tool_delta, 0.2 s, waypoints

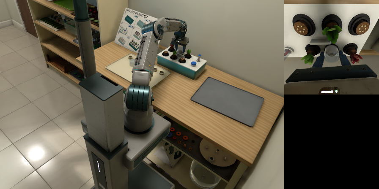R 309 792 1426, 19 94 29, -83 0 55, 48. Base. Camera 906, 2 66 75, 100 -4 0

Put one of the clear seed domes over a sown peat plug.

R501500500500501500511 B500500500
